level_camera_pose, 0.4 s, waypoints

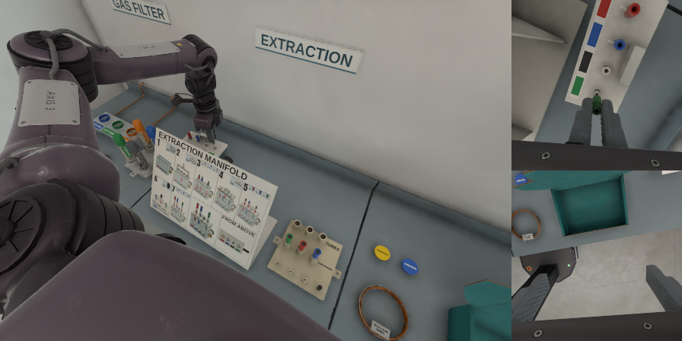R 567 249 -120, 0 100 0, 81 0 -59, 110. L -150 542 566, 0 100 0, 20 0 98, 10. Base. Head 36 52. Camera 727, 0 79 61, 100 0 0
R642562220500600500581500441110 L463635392500600500520500598010 B500500500 E500500

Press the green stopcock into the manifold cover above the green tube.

L463637392506600499520500598000
